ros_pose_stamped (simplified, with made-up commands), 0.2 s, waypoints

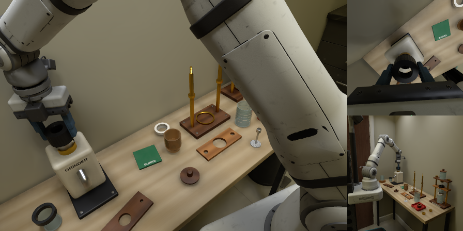R 474 415 228, 0 1 -100, -27 -96 -1, 58. Camera -11 274 608, 72 -24 -65, -37 -92 -7
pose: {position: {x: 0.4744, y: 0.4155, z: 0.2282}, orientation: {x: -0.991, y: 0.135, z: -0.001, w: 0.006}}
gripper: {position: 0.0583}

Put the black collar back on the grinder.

pose: {position: {x: 0.4744, y: 0.4155, z: 0.2173}, orientation: {x: -0.990, y: 0.140, z: -0.001, w: 0.006}}
gripper: {position: 0.0486}
